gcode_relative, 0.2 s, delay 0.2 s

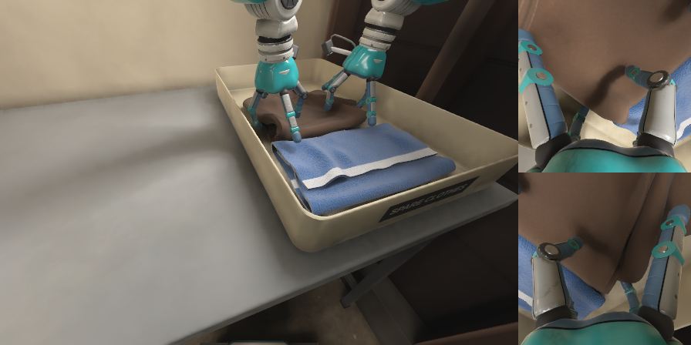R 622 -210 841, 1 16 -99, 34 -93 -15, 80, tips 0 -47 123, 93 0 112, 0 47 123, -93 0 111. L 561 -43 839, 10 -11 -99, 30 -94 14, 77, tips 0 45 123, 97 0 108, 0 -45 123, -97 0 108. Base. Head 0 43. Camera 160 0 1046, 73 0 -68, 0 -100 0

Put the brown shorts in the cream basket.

T1 G91 G1 X0.7 Y-2.0 Z0.0 A-0.6 B-0.4 C0.0 S79.6
T1 M100 (index) -1.2 0.0 1.1
T2 G91 G1 X0.0 Y1.1 Z0.1 A1.0 B0.6 C0.0 S76.7
